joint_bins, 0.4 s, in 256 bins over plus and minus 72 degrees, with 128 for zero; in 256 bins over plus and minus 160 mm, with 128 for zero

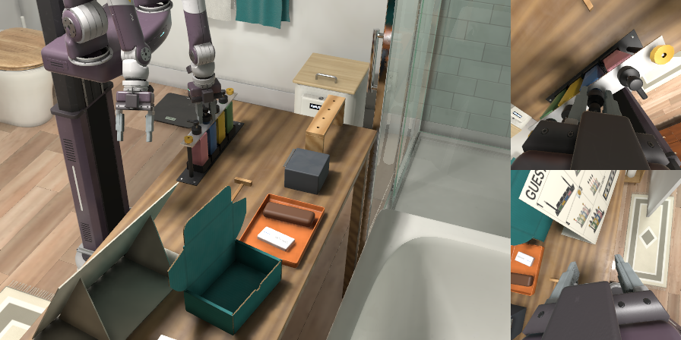R joints 21 -10 63 111 -104 26 151, 313 -391 1094, 18 -52 -83, -95 -32 0, 69. L joints -39 53 7 104 0 15 -9, 364 -62 975, 1 -1 -100, -74 -67 0, 31. Torso joints 882. Base. Camera 1206 -1688 2145, -31 74 -60, 92 38 0

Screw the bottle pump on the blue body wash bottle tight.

127 128 128 128 129 128 128 186 128 128 129 127 127 128 39 47 128 128 128 128
